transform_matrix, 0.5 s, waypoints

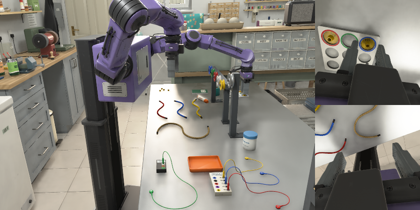R 283 -77 1078, 0 0 -100, 0 -100 0, 94. L 632 442 835, 0 0 -100, 20 -98 0, 37. Base. Camera 467 -1198 1348, -21 91 -35, 98 21 -4
right matrix: 1.000 0.000 -0.001 0.283 0.000 -1.000 0.001 -0.077 -0.001 -0.001 -1.000 1.078; gripper: 0.094
left matrix: 0.979 0.203 -0.003 0.632 0.203 -0.979 0.004 0.442 -0.002 -0.004 -1.000 0.835; gripper: 0.037
base: 0.000 0.000 0.000

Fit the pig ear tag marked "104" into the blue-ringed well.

right matrix: 1.000 0.000 0.000 0.283 0.000 -1.000 0.002 -0.077 0.000 -0.002 -1.000 1.078
left matrix: 0.979 0.203 -0.008 0.607 0.203 -0.979 0.006 0.433 -0.007 -0.007 -1.000 0.915; gripper: 0.094
